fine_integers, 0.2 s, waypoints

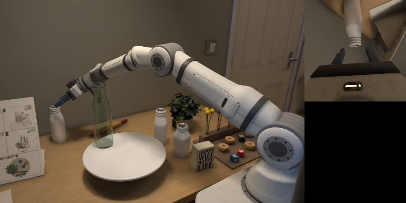R 852 376 200, 43 70 -56, -85 53 0, 66. Base. Camera -210 559 591, 79 -49 -37, -53 -85 0
85172,37562,19961,-10809,19497,5744,6608,0,0,0

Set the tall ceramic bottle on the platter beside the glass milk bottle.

86578,39952,17045,-10874,19497,5691,6608,-37,-3,11
